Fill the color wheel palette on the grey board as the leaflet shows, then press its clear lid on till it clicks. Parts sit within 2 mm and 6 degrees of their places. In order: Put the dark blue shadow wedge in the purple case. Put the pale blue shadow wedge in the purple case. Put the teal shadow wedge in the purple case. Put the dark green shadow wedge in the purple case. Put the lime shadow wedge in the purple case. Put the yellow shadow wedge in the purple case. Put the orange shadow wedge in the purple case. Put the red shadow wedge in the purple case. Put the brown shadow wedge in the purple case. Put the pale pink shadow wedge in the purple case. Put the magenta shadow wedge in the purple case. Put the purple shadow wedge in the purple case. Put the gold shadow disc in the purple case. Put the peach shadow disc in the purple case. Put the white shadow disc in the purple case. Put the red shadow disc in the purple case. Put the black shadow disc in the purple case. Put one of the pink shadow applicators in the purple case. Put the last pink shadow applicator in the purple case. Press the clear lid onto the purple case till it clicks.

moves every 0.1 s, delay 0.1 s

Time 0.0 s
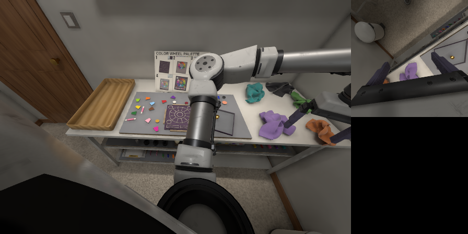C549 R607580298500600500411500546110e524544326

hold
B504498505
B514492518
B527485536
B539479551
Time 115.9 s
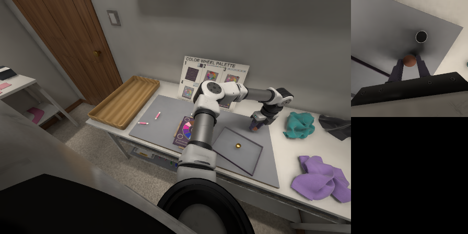C549 R612641349500600500599500515035e525567332

R460480499
R448485499
R439490498e439489500
R435494498e436491496
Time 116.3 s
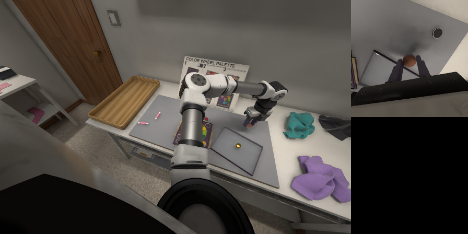C549 R602636354500600500599500516035e514563336

R434497498e437494492
R434499498e439493487
R434500497
R434501497
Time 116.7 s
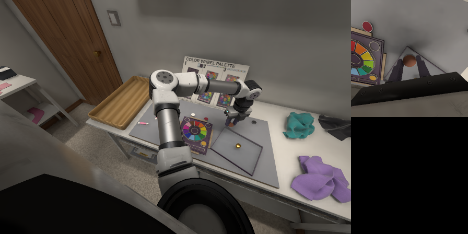C549 R571635352500600500599500516035e481559331

R435502498
R437505498
R441510498
R450513498
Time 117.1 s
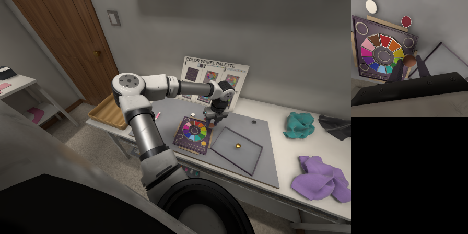C549 R545636351500600500599500516035e459558320

R462514499
R475512500
R486508500
R494504500
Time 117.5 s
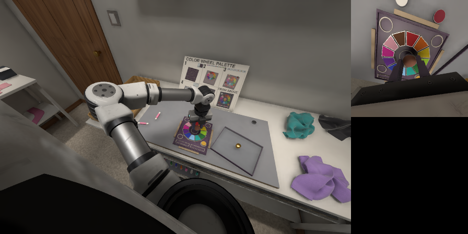C549 R531641351500600500599500516035e452559314

R498501500
hold
hold
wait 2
R500504500
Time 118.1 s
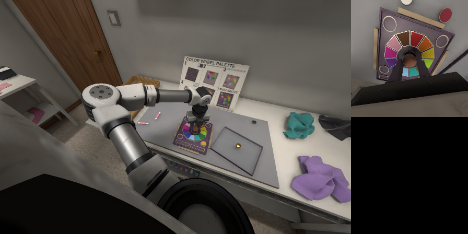C549 R530642351500600500599500516035e451560313

R500507500
R500509500
R500508500
R500507499
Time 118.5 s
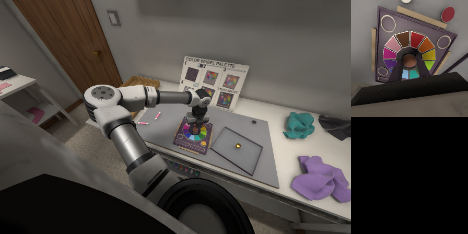C549 R530645351500600500599500516035e451561314

R500504500
R500502500
hold
R500501500
hold
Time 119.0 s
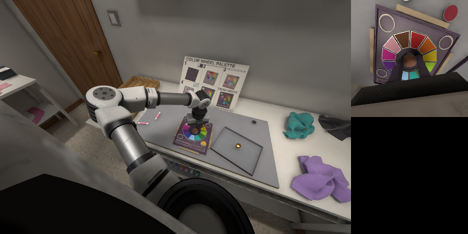C549 R530646351500600500599500516035e451562314

hold
R500501500500500500510
R500501500500500500508
hold
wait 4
